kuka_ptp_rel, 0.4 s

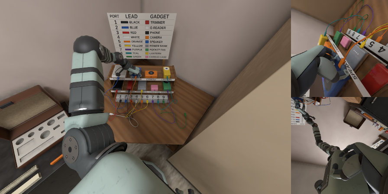R joints -15 49 120 112 18 -69 31, 150 -53 982, 33 26 91, -35 93 -14, 14, tips 15 21 91, 14 58 92, 6 36 62, -9 34 55. L joints 130 41 -27 72 -46 -32 -76, 521 479 1000, 20 14 -97, -59 81 0, 7, tips 17 -25 91, 15 -52 92, 5 -38 53, -8 -37 46. Torso joints 783. Base. Head 39 52. Camera 109 47 1510, 48 39 -78, 64 -77 0

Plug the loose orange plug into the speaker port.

R: PTP_REL {A1 -0.01, A2 0.04, A3 0.03, A4 -0.03, A5 0.00, A6 -0.09, A7 0.03}
R: GRIP(14.0)
L: PTP_REL {A1 0.96, A2 -0.50, A3 -0.69, A4 0.95, A5 0.00, A6 0.15, A7 0.00}
L: GRIP(10.8)
L: SET_thumb({thumb_x -1.6, thumb_y -1.1, thumb_z 0.4})
L: SET_index({index_x -0.5, index_y -1.6, index_z -0.6})
L: SET_middle({middle_x -0.3, middle_y 1.6, middle_z 9.3})
L: SET_ring({ring_x 0.0, ring_y 1.5, ring_z 5.5})
